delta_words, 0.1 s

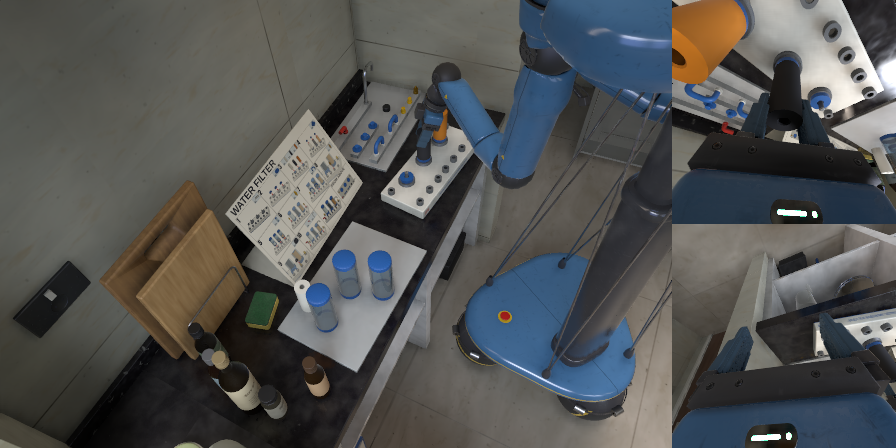R 460 1075 1192, -23 95 19, -62 0 -79, 94. L 112 1082 1139, -29 96 2, -6 0 -100, 41. Base. Camera 1988, -11 79 61, 99 13 0

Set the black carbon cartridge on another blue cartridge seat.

R right 0 L down 1 tipaway 0 open 13 B500500500
